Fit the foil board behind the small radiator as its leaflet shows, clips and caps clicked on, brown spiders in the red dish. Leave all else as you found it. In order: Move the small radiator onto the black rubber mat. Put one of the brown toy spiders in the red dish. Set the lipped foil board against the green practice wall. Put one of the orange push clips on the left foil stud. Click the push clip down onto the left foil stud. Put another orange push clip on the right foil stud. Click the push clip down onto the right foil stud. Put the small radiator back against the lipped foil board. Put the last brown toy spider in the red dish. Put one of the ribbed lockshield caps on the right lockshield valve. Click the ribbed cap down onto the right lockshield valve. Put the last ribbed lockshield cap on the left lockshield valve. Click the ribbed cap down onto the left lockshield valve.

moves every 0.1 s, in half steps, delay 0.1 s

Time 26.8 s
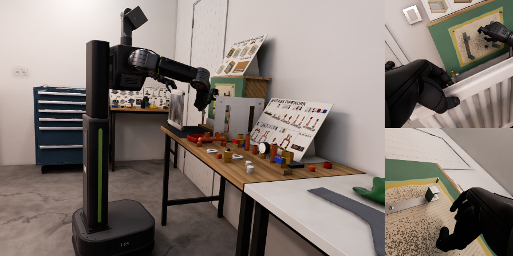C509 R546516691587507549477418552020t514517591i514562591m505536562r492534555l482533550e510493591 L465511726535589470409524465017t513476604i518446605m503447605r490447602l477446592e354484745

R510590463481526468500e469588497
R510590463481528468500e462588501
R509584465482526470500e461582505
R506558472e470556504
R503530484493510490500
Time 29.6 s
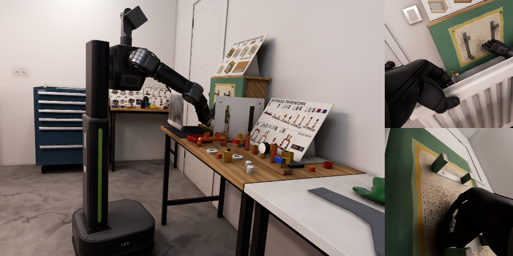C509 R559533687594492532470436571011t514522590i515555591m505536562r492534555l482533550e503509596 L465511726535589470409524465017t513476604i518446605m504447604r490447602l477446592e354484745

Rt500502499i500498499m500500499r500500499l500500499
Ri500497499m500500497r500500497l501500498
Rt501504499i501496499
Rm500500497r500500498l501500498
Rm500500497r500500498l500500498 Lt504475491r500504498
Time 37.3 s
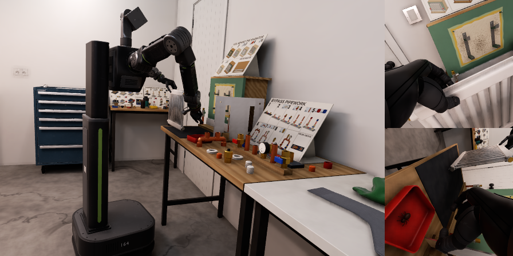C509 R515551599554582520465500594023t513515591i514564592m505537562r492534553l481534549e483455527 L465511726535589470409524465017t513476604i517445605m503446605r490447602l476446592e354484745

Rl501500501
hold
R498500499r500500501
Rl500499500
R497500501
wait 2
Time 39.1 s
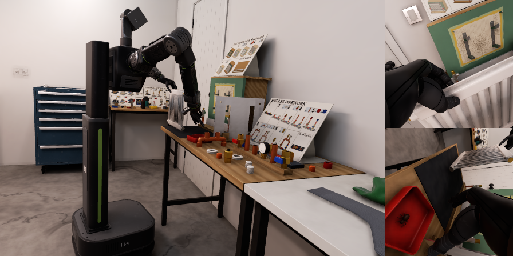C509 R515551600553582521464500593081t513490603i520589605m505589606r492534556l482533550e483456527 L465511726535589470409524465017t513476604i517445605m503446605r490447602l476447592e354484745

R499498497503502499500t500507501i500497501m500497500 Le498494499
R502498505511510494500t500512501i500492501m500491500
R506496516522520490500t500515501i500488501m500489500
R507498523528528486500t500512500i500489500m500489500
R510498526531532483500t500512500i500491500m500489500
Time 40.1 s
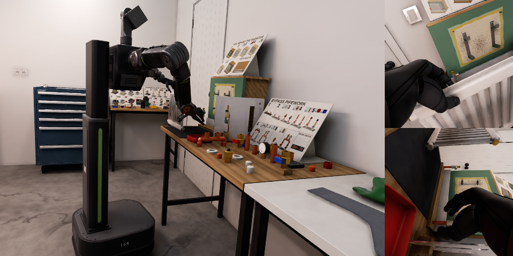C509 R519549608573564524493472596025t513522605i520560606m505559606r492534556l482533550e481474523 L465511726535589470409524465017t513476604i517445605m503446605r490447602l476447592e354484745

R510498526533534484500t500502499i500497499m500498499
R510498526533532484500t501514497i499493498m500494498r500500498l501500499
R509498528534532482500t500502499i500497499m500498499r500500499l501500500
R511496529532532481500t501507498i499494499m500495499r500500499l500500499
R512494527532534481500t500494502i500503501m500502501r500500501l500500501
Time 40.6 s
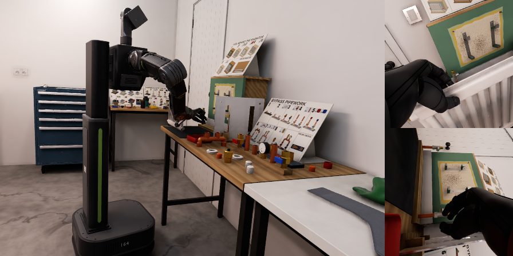C509 R522549614585549519510450586011t513529603i520552604m505553604r492534555l482533549e480492525 L465511726535589470409524465017t513476604i517445605m503446605r490447602l476447592e354484745

R514492528531534483500m500502501 Lt502478492r500504498l501502499
R517492527533532484500
R517490527534532482500
R518488528532532481500
R519486526532532481500e468596554
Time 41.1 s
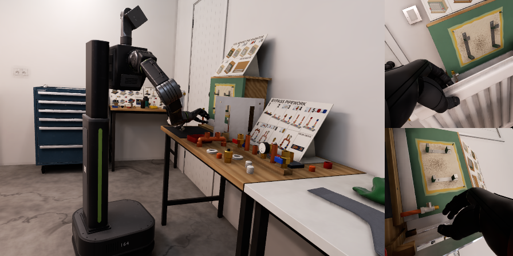C509 R526547620593535508521430568019t513524605i520556605m505555605r492534556l482533550e476512533 L465511726535589470409524466017t513476604i517445605m503446605r489447602l477447592e354484745

R524482526532532481500e456598560
R526478525532532481500e445600565
R529474524531534483500e440596576
R532470523530534482500e441590585
R535464520530534481500e445580596
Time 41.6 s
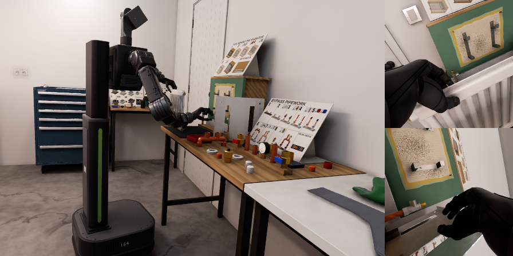C509 R533542625597523492524414545019t513524605i520556605m505555605r492534556l482533550e465532546 L465511726535589470409524465017t513476604i517445605m503446605r489447602l477447592e354484745

R540458518530532481500e454572604
R547450516530532481500e464560613
R555440515529534480500e477548623
R562428512529534480500e491536631
R570418511529534480500e512520632
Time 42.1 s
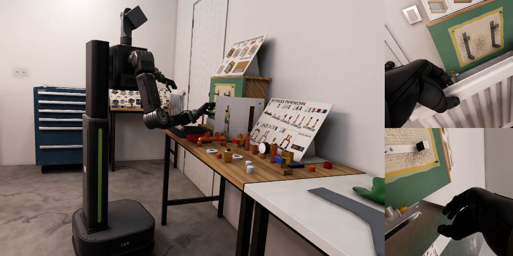C509 R543531628595513472519404520019t513524605i520556605m505555605r492534556l482533550e458544570 L465511726535589470409524465017t513476604i517445605m503446605r489447602l477447592e354484745

R575412509529534480500e539500626
R577408508527534479500
R574410506526532481500
R553434504519522486500
R528462501510512491500 Lr500503499l501501500
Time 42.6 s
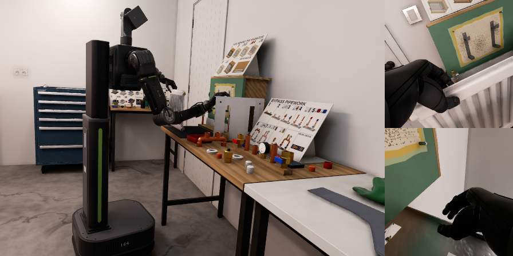C509 R558514630588507453508400498019t513524605i520556605m505555605r492534556l482533550e468542593 L465511726535589470409524466017t513476604i517445605m503446605r489447602l477447592e354484745

hold
hold
hold
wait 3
R501498494
Lt501478492m501506497l500502500
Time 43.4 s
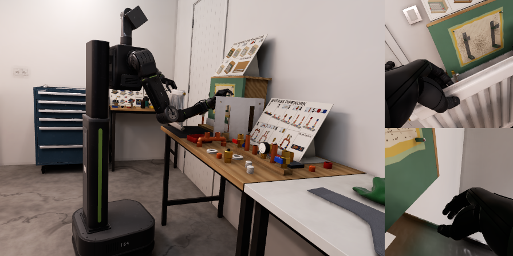C509 R559512630587507451506400497019t513524605i520556605m505555605r492534556l482533550e470541594 L465511726535589470409524465017t513476604i517445605m503446605r489447602l477446592e354484745

hold
hold
hold
R520498489500510500500 Lt502477491l500503499
R541498481502518501500e523482536
R552498475502524501500e530474552
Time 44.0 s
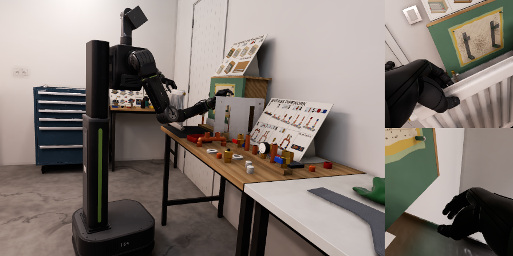C509 R561512629586507449506400497019t513524605i520556605m505555605r492534556l482533550e472539596 L465511725535589470409524465017t513476604i517445605m504446605r489447602l476447592e354484745

R552498477502524501500e530472552
R545498478500522500500e528470550
R537498479500520500500e524472545
R524498484
Lt502476491i500510497l501502500
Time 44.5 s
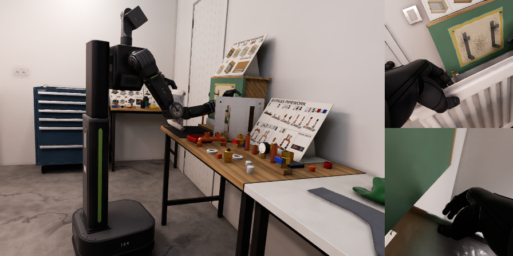C509 R571512624576506436505400496019t513524605i520556605m505555605r492534556l482533550e477534606 L465511726535589470409524466017t513476604i517445605m504446605r489447602l476447592e354484745

hold
hold
hold
Rt500507500i500495500m500495500
hold
Rt500507500i500494500m500495500
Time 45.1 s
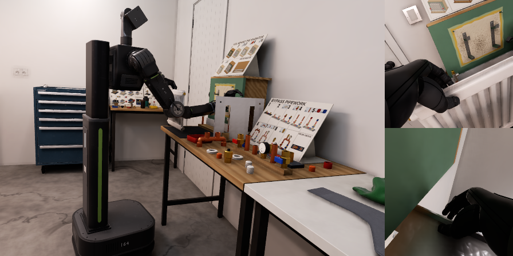C509 R572512624575507435505400495011t513529605i520552606m505552605r492534556l482533550e477534606 L465511726535589470409524465017t513476604i518445605m504446605r489447602l477447592e354484745

Rt500506500i500494500m500495500
Rt500506500i500494500m500495500
Ri500494500m500495500
Rt500501499m500495500
Rt500505498i500498499m500499499
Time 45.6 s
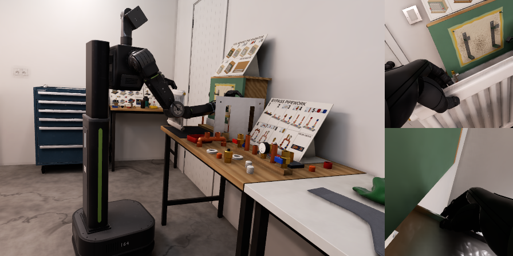C509 R572512624575507435505400495000t513532606i520545606m506546606r492534556l482533550e477534606 L465511726535589470409524465017t513476604i518445605m504446605r489447602l477447592e354484745

Rr500500499l500500499
hold
hold
hold
R499490497
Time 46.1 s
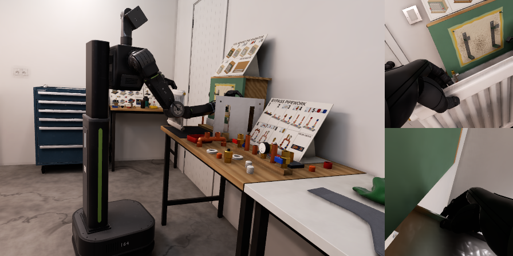C509 R572512624575507435505400495000t513533605i520546606m506547605r492534555l482533549e477534606 L465511726535589470409524465017t513476604i518445605m504446605r489447602l477447592e354484745

R497482497501502498500
R495468496502500496500
R488458493502498495500
R474450484503492493500
R457446474503488493500
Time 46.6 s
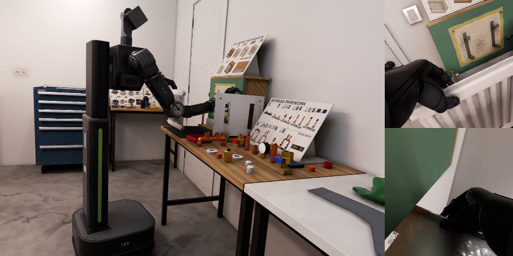C509 R570506623576506436503400494000t513533605i520546606m506547605r492534555l482533549e476535605 L465511726535589470409524465017t513476604i518445605m504446605r489447602l477447592e354484745

R435450465503482493500
R415458454502476495500
R394468443502470496500e419552401
R379476436499466497500e411544374
R373480436499462497500e402532365
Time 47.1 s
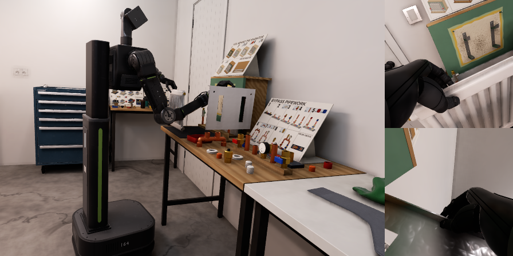C509 R553498615587505450502400493000t513534605i520546606m506547605r492534555l482533549e462544588 L465511726535589470409524466017t513476604i518445605m504446605r489447602l477447592e354484745

R375484441499460497500e393520375
R389484454501458498500
R408486471501456498500
R434484495501454498500
R460486522501454498500
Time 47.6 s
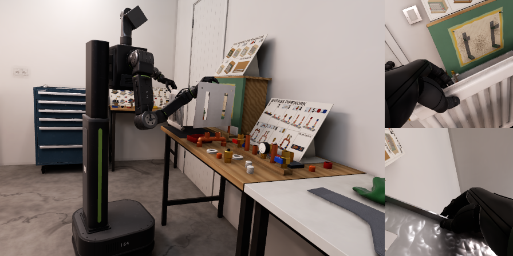C509 R532494608598504479503400494000t513534605i520546606m506547605r492534555l482533549e444546564 L465511725535589470409524466017t513476604i518445605m504446605r489447602l477447592e354484745

R486484553501452498500
R503482578500452500500
R516476599500450500500
R521472612500450500500
R521468621500450500500
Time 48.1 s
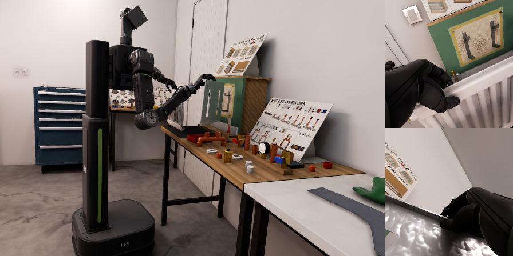C509 R532490625599504514505400495000t513534605i520546606m506547605r492534555l482533549e451544563 L465511726535589470409524465017t513476604i518445605m504446605r489447602l477447592e354484745

R520466624500450500500
R519464626500450500500e588484549
R520462629500448500500
R520462629500448500500
R520462629500450500500
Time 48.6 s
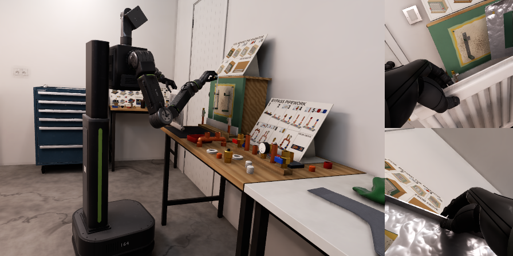C509 R537483654588504547507400497000t513534605i520546606m506547605r492534555l482533549e468542574 L465511726535589470409524465017t513476604i518445605m504446605r489447602l477447592e354484745

R518468624500452500500 Lt501477491m500505498r501503499l502503499
R516478618500456500500e558470567
R513492604500460500500
R511506590500468500500e524484561
R506522570500476500500e503496554 Ll500502499
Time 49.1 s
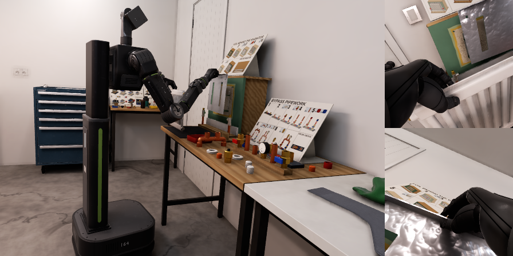C509 R539480678571504571507400499000t513534605i520546606m506547605r492534555l482533549e478537588 L465511726535589470409524465017t513476604i518445605m503446605r490447602l477447592e354484745

R501536553500484500500e494500539
R497544536e496500518
R497542523e504496500
R496534514e510494493
R497524507e510494493
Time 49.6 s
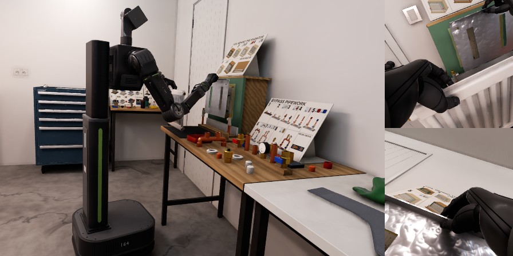C509 R539488687566504575507400499000t513534605i520546606m506547605r492534555l482533549e478536592 L465511726535589470409524465017t513476604i518445605m503446605r490447602l477447591e354484745

R497514501e506496496
R498506499e503498497
Re502498501
hold
hold
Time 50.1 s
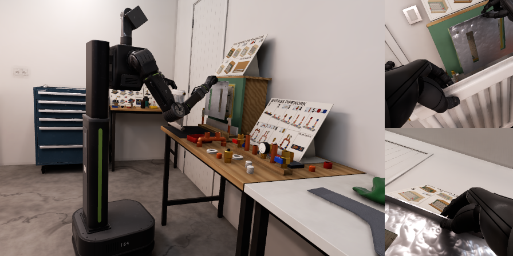C509 R539490688566504575507400499000t513534605i520546606m506547605r492534555l482533549e478536591 L465511726535589470409524465017t513476604i518445605m503446605r490447602l477447591e354484745

hold
R502498496
R505498498
R511500500502500501500i499498499r500500499
R516500503502502501500
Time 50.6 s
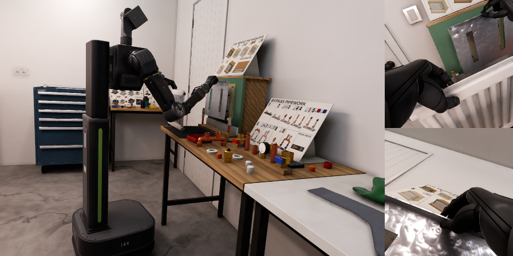C509 R540490688566504575507400499000t513534605i520546606m506547605r492534554l482533549e479535591 L465511726535589470409524465017t513476604i518445605m503446605r490447602l477447591e354484745

R520500504
R523498503
R524496504
R522498505
R518496504
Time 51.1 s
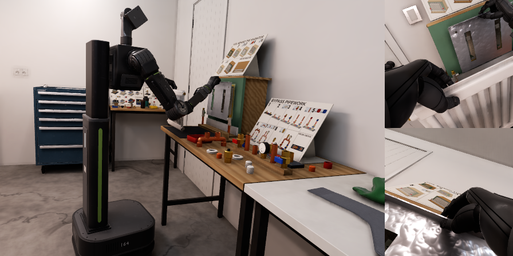C509 R545490690566504575507400498000t513534605i520546606m506547605r492534554l482533549e483533593 L465511726535589470409524465017t513476604i518445605m503446605r490447602l477447591e354484745

R513498501
R507496499
hold
hold
hold
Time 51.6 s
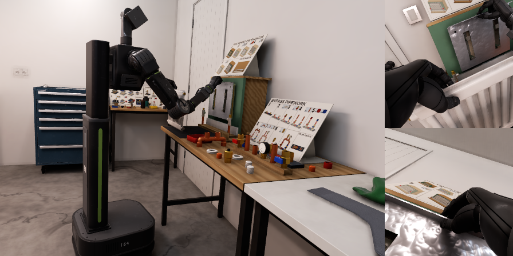C509 R547490691566504575507400498000t513534605i520546606m506547605r492534554l482533549e484531593 L465511726535589470409524465017t513476604i518445605m503446605r490447602l477447591e354484745

hold
hold
hold
R497496497
hold
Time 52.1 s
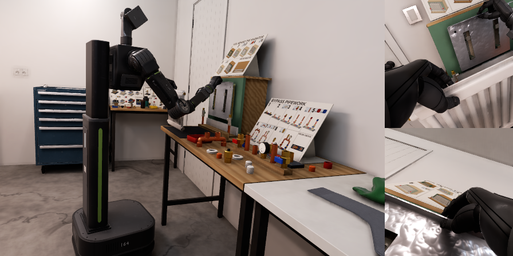C509 R547490691566504575507400499000t513534605i520546606m506547605r492534554l482533549e484531593 L465511726535589470409524465017t513476604i518445605m503446605r490447602l477447591e354484745

Lt502477491i499510497l501501500
R497498497
hold
hold
R501496498
R503496499500502500500
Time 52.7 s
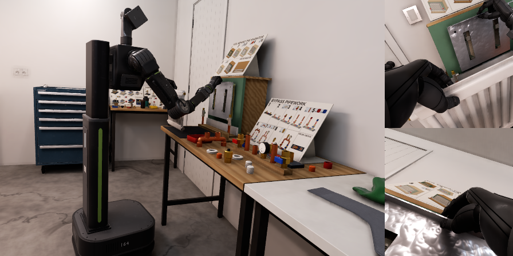C509 R547490691566504575507400498000t513534605i520546606m506547605r492534554l482533549e484531593 L465511726535589470409524465017t513475604i517445605m503446605r490447602l477446592e354484745

R504496500
R505496498
R505496498
R505496498
R505496498
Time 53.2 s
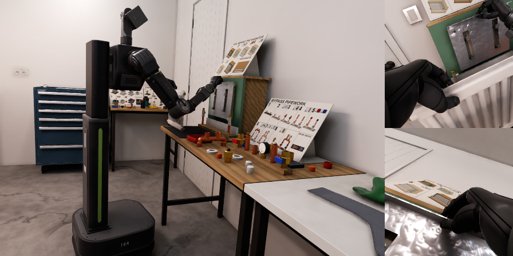C509 R548490691567504574507400499000t513534605i520546606m506547605r492534554l482533549e485531594 L465511726535589470409524465017t513475604i517445605m503446605r490447602l477446592e354484745

R505496498
R503498499
R503500499
hold
R503500497
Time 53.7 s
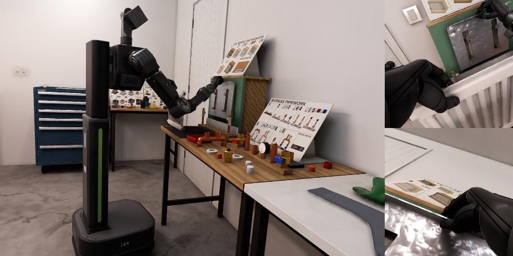C509 R549490692567504574507400499000t513534605i520546606m506547605r492534554l482533549e486530594 L465511726535589470409524465017t513475604i517445605m503446605r490447602l477446592e354484745

R503496497
R503494499
R503494499
R504498500
R507498499
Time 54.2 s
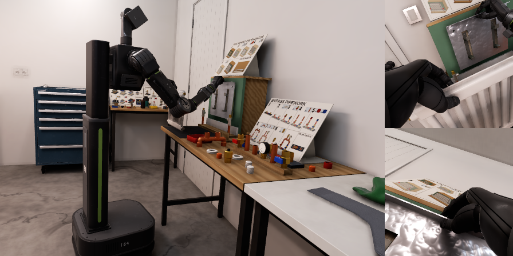C509 R550490692567504574507400499000t513534605i520546606m506547605r492534554l482533549e486529595 L465511726535589470409524465017t513475604i517445605m503446605r490447602l477446592e354484745

R509498500
hold
Ll499501500
hold
hold
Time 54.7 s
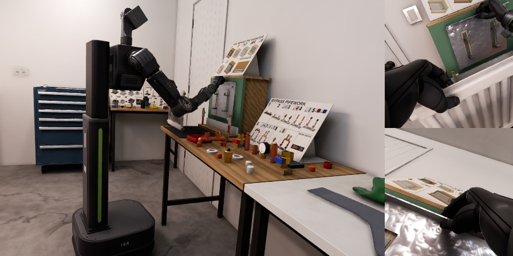C509 R551490693567504574507400499000t513534605i520546606m506547605r492534554l482533549e488528595 L465511726535589470409524465017t513475604i517445605m503446605r490447602l476446592e354484745

Rt500502500i500499500m500499500 Ll501502499
R499500497t501500500i500501500m500499500
Rt500499500m500501500
Rt500498500i500502500m500502500
Rt500498500i500503500m500503500
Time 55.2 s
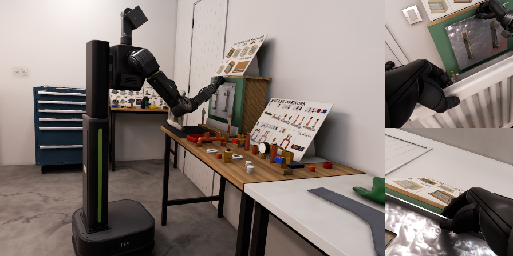C509 R551490693567504574507400499003t513532605i520547606m506548605r492534554l482533549e488528595 L465511726535589470409524465017t513475604i517445605m503446605r490447602l477446591e354484745

Rt500497500i500503500m500504500
Rt500492500i500508500m500508500r500500501
Rt500492499i500506500m500507500l500500501
Rm500506500r500500501
hold
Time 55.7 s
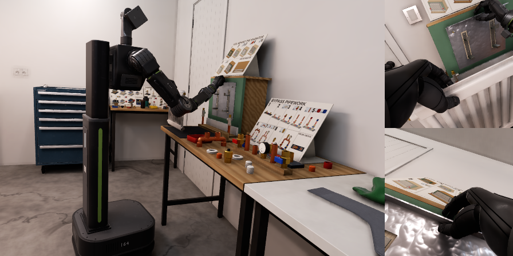C509 R551490693567504574507400499019t513524605i520555606m506556605r492534555l482533550e488528595 L465511726535589470409524465017t513475604i517445605m503446605r490447602l477446591e354484745

Rt500499500m499503500
hold
hold
hold
Rm500501501
R498500495
